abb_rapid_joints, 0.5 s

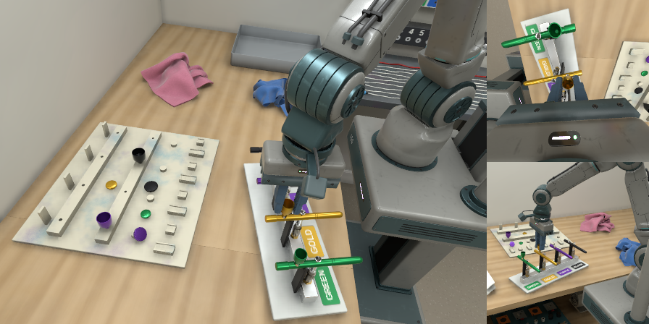R joints -30 19 19 111 -8 51 -45, 372 324 937, 0 0 -100, 99 14 0, 21. Torso joints 453. Base. Camera 442 654 1341, 3 -72 -70, -99 -13 9
MoveAbsJ [-30.3,19.0,18.8,111.1,-7.7,51.1,-45.0], vmax, fine, tool0;
g_MoveTo 20.9;
Set_torso [452.8];
Set_base [0.0,0.0,0.0];

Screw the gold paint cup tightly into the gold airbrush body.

MoveAbsJ [-38.7,18.0,8.8,111.5,-3.9,50.3,5.7], vmax, fine, tool0;
g_MoveTo 10.0;
